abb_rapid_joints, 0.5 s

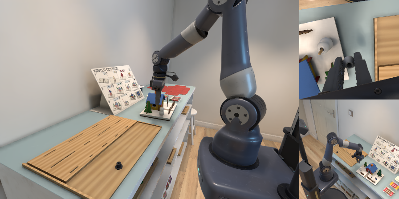R joints 31 22 98 1 60 -34, 394 -200 116, 1 0 -100, -4 100 0, 20. Torso joints 490. Base. Camera 244 523 356, 25 -92 -30, -96 -27 3
MoveAbsJ [31.3,22.4,97.6,0.7,59.6,-34.1], vmax, fine, tool0;
g_MoveTo 19.5;
Set_torso [490.2];
Set_base [0.0,0.0,0.0];

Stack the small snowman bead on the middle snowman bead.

MoveAbsJ [38.5,25.4,94.5,0.0,60.1,-40.5], vmax, fine, tool0;
g_MoveTo 0.0;
Set_base [0.0,0.2,0.0];
